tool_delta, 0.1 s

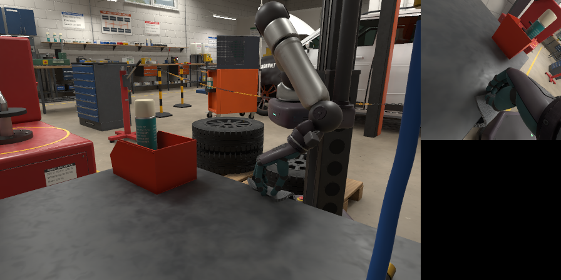R 155 331 711, -4 100 -2, -95 -3 31, 9, tips 14 37 123, 21 61 125, 4 60 125, -12 62 121, -28 63 109. Camera 346, 0 26 97, 100 0 0

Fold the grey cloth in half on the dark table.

R499499504500500500516t501487503i500500500m500507503r500500500l500500500
